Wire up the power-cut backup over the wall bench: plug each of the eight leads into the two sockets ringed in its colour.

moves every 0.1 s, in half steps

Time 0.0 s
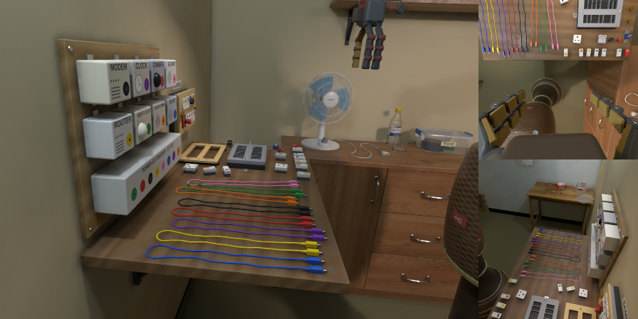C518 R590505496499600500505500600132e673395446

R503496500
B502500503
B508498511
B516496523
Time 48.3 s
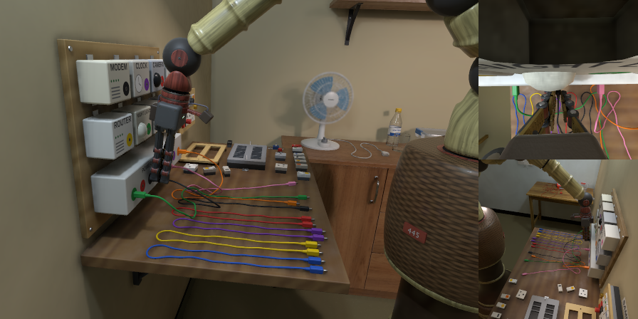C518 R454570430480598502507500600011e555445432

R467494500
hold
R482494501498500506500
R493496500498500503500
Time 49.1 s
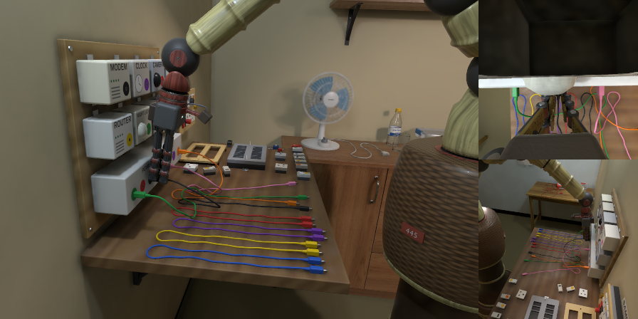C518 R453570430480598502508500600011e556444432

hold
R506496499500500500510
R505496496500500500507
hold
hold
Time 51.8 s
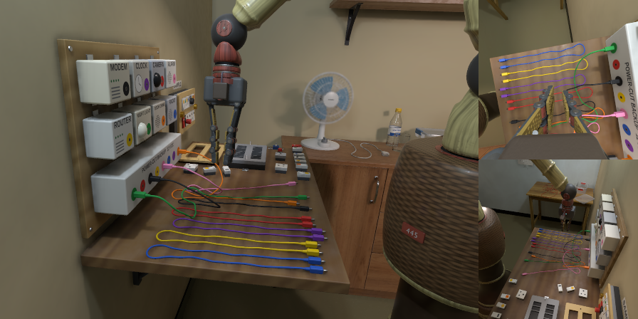C518 R492556427499598480401502515018e576423438

R576514499500416497500
R576516499500416497500
R577518500500416497500
R578522499501416498500
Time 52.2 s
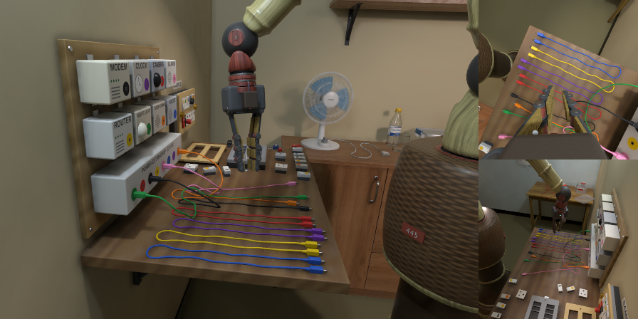C518 R508560428511598483410503457018e578423437

R580528500501418498500
R582532501501418498500
R583538502501420498500
R585544504501422498500
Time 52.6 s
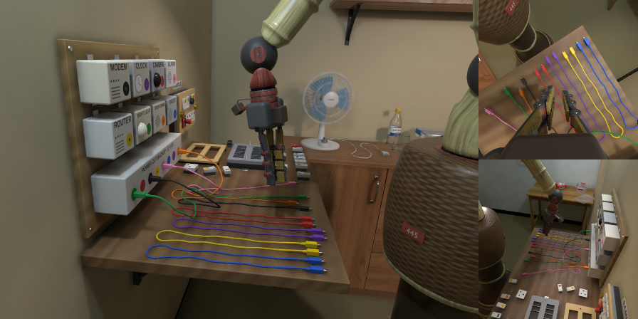C518 R524568428518598493449504414018e581422434

R585552504500428500500
R580558503500438500500
R569558502500454500500
R554554501501472498500
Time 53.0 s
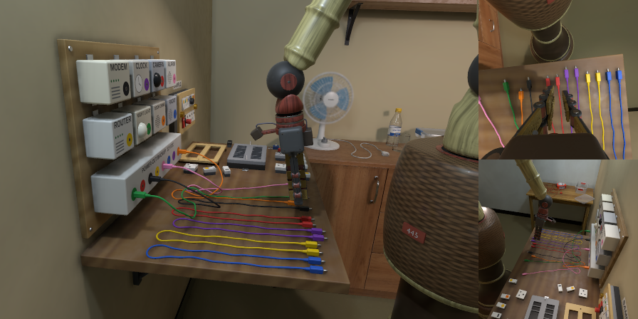C518 R539581428520598501486504401018e582424431

R537542500500486500500
R524530501
R513512500
R506502499
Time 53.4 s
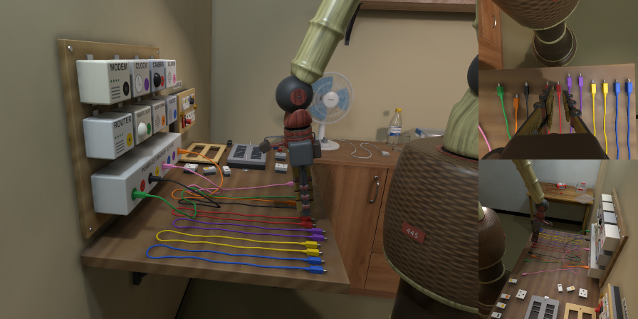C518 R543587428519598502490504401018e580427430

hold
hold
R497502500
R493508500
R493516500502502501500
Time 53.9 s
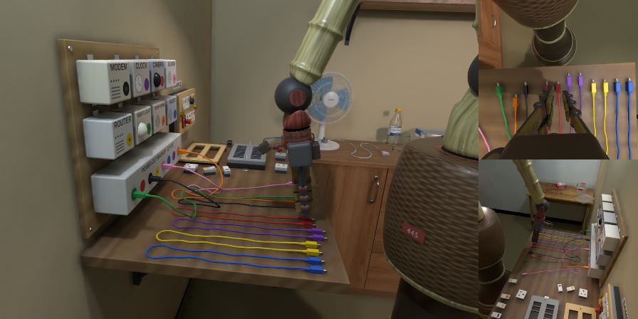C518 R543588428520598502490504401018e579428430

R496522499
R502526501
R503526502500500500500
R502520501
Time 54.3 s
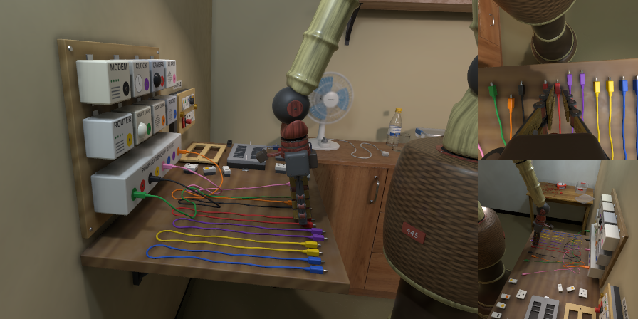C518 R542593428520598503489505401018e575432430

R502514501
R503506500
R503500500
hold
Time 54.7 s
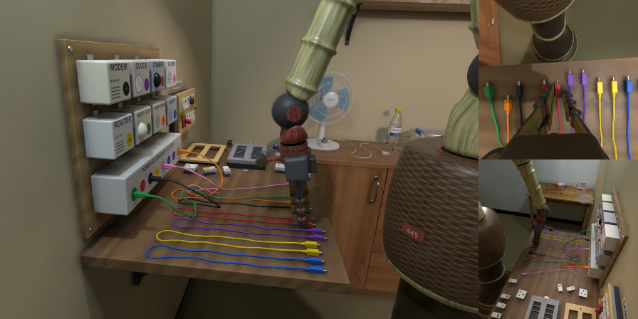C518 R542596428519598503489505401018e574434430

R503498500500500500482
hold
hold
hold
hold
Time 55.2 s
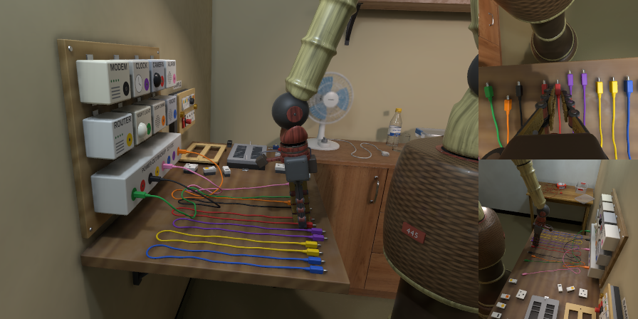C518 R542596428519598503489505401012e574434430

hold
hold
hold
hold
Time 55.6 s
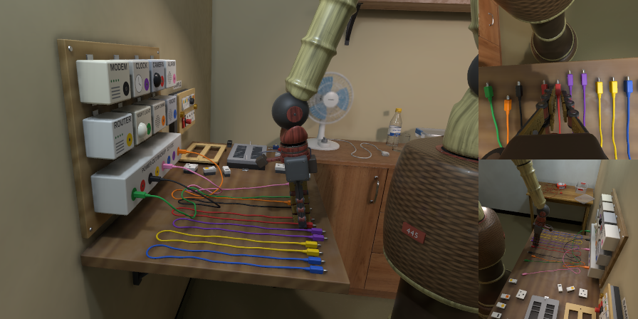C518 R542596428520598503489505401011e574434430

hold
R500478500
R499456502
R493424500
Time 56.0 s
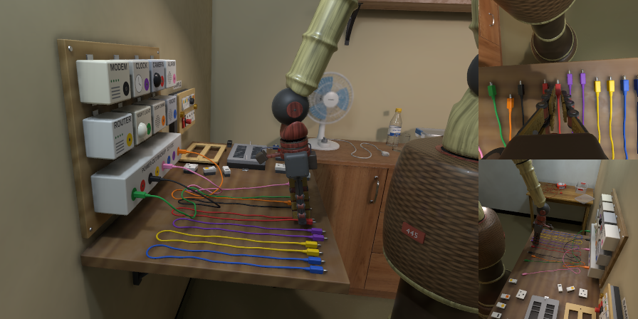C518 R542593428519598503489505401011e576431430

R488402499
R472382497500512500500
R458374496501526498500
R445382494500550497500
